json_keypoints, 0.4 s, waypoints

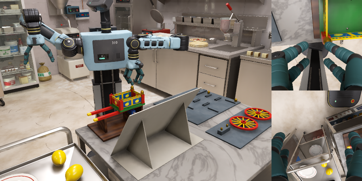R 261 -395 364, 0 0 -100, 0 100 0, 112, tips 19 -66 131, 19 66 131, -19 66 131, -19 -66 131. L 323 97 207, 2 -1 -100, 26 -97 2, 28, tips 19 21 131, 19 -23 131, -19 -22 131, -19 22 131. Base. Camera 1523 -227 645, -90 25 -37, 28 96 -2
{"right": {"points": [261.1, -395.8, 484.2, 261.2, -461.3, 364.0, 261.1, -329.6, 364.4], "thumb": [18.6, -65.9, 131.2], "index": [18.6, 65.7, 131.2], "middle": [-18.6, 65.7, 131.2], "ring": [-18.6, -65.7, 131.2]}, "left": {"points": [320.3, 98.3, 326.7, 329.2, 73.5, 207.2, 316.8, 119.8, 206.3], "thumb": [18.8, 21.4, 130.8], "index": [18.6, -22.6, 131.0], "middle": [-18.6, -22.2, 131.0], "ring": [-18.6, 22.2, 130.9]}, "base": [0.0, 0.0, 0.000]}

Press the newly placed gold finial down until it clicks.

{"right": {"points": [263.9, -395.4, 484.4, 263.7, -460.9, 364.2, 263.6, -329.2, 364.6]}, "left": {"points": [324.4, 97.6, 336.3, 331.1, 73.4, 216.2, 318.0, 122.2, 216.3], "thumb": [18.3, 23.5, 131.3], "index": [18.6, -22.5, 131.1], "middle": [-18.6, -22.4, 130.7], "ring": [-18.6, 21.8, 131.1]}, "base": [0.0, 0.2, 0.000]}
